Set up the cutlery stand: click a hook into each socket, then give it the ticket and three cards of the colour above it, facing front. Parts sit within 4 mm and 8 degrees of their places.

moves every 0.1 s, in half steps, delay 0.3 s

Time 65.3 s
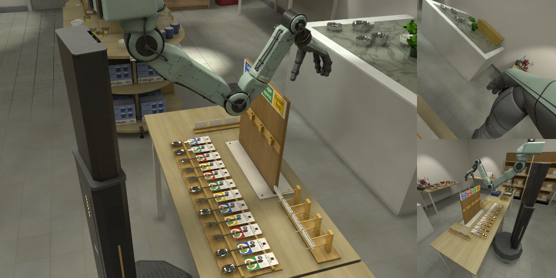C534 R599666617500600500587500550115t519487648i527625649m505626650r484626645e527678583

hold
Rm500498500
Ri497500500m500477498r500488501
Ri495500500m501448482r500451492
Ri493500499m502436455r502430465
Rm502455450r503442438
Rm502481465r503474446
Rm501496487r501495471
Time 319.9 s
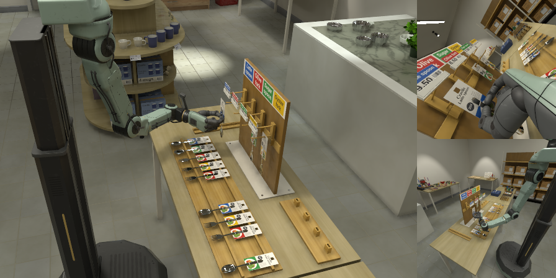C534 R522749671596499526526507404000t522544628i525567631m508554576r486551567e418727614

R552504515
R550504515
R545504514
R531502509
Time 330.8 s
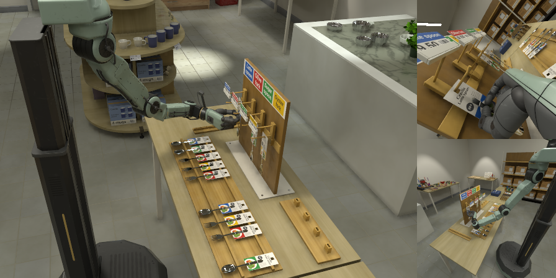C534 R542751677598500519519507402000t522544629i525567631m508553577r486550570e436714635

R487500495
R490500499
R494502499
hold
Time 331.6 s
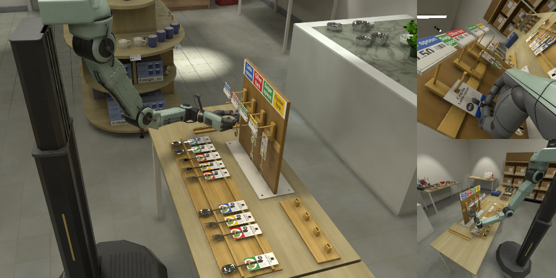C534 R539751676595500530530507405000t522544629i525567631m508554576r486551567e430721624

R498502500t501505498i501496498
Rt500502499i500499499
R500500500t500499500i500501500
hold
Rt500498500i500501500
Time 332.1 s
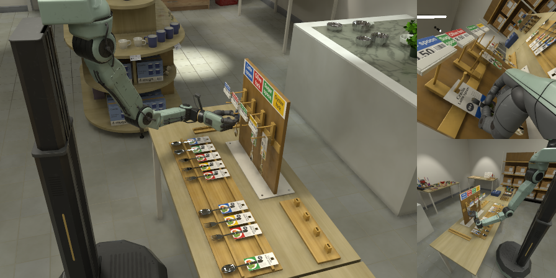C534 R539751676595500530530507405000t522544629i525567631m508554576r486551567e430721624

Rt500497500i499504500m500499505r500498504
Rt500498500m500498509r500497507
Rm500498509r500498509
R498500500m500500507r500499507
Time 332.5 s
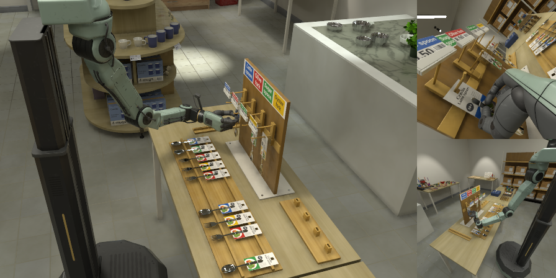C534 R539751676595500530530507405000t522543629i525568631m508554576r486551567e430721624

R488500497m500499504r500500505
R475500492m500500503
R457500486500500502500m499500502
R440502483499502506500r500500501
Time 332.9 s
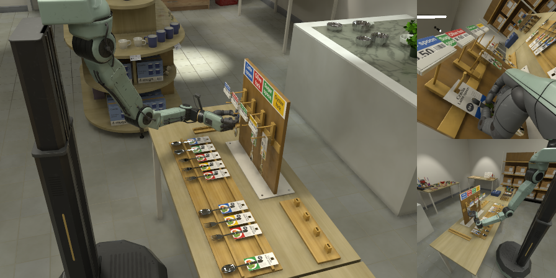C534 R539751676595500530530507405002t522541629i524572631m508552586r487548577e430721624

R441502487495500514500
R451504496492500523500m500500501
R462506502489500529500
R468508505489500533500
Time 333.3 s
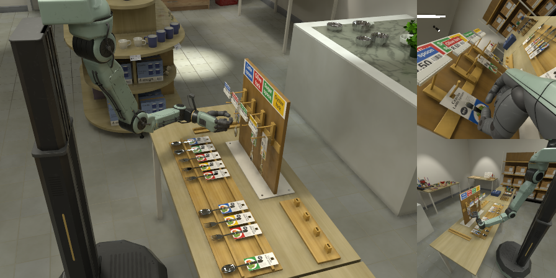C534 R530751674596502529529507405002t522541629i524572631m508552589r487549579e423725618

R469508507489500533500
R466510505487500535500
R460512504489500535500
R456516502493498535500
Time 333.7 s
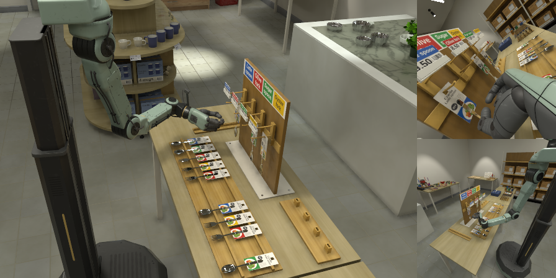C534 R521754673593525529528506404002t522541629i524572631m508552589r487548580e417727612

R454524500495496537500
R452528498495496537500
R454532498493496537500
R462536500493496537500
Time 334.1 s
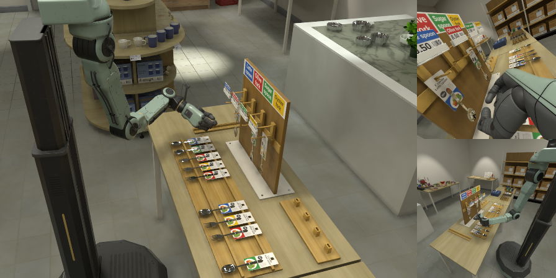C534 R511758674582550526527506404002t522541629i524572631m508552589r487548580e415728611

R476540500491498535500
R490544501487500533500
R500548504483500534500
R506550503483498534500
